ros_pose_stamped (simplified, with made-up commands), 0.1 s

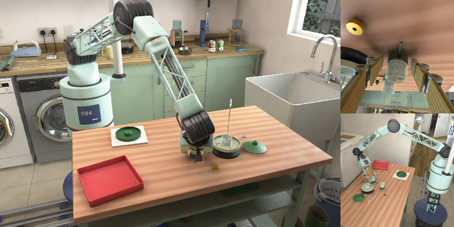R 738 419 35, -62 28 -73, -41 -91 0, 70. Camera 1646 1 703, -85 28 -44, 31 95 0
pose: {position: {x: 0.7378, y: 0.4190, z: 0.0354}, orientation: {x: -0.910, y: 0.195, z: 0.358, w: 0.076}}
gripper: {position: 0.0701}

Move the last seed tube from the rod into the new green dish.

pose: {position: {x: 0.7638, y: 0.4113, z: 0.0664}, orientation: {x: -0.910, y: 0.195, z: 0.358, w: 0.076}}
